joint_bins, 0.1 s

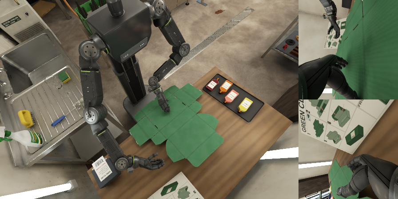R joints 42 38 -51 38 150 -54 25, 625 -284 126, 24 96 18, 71 -4 -71, 60, tips 13 3 105, 18 76 105, 4 76 105, -10 76 102, -23 78 91. L joints 30 22 -95 102 -37 -74 51, 397 -4 13, 59 31 -74, -67 71 -24, 81, tips 8 12 102, 17 -89 104, 3 -90 105, -11 -90 102, -24 -88 86. Torso joints 860. Base. Camera 665 -282 945, -38 21 -90, 65 75 -10

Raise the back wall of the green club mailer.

128 128 128 127 128 128 128 189 128 128 128 128 128 128 128 128 128 128 128 128 128 128 128 121 128 133 124 114 131 130 255 129 128 128 128 128 128 128 128 128 128 128 128 128 128 128 128 128 128 128
